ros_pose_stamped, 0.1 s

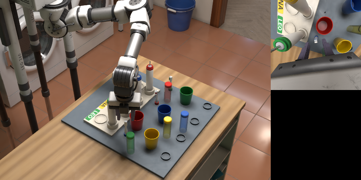R 706 -147 113, -8 12 -99, 85 53 0, 41. Base. Camera 1347 -955 1151, -45 61 -66, 81 59 -1
pose: {position: {x: 0.7063, y: -0.1472, z: 0.1133}, orientation: {x: -0.486, y: -0.871, z: -0.035, w: 0.066}}
gripper: {position: 0.0415}
base: {forward: 0.0000, left: 0.0000, turn_left: 0.000}

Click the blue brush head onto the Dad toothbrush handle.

pose: {position: {x: 0.7063, y: -0.1472, z: 0.1033}, orientation: {x: -0.489, y: -0.869, z: -0.035, w: 0.066}}
gripper: {position: 0.0285}
base: {forward: -0.0001, left: 0.0002, turn_left: 0.000}
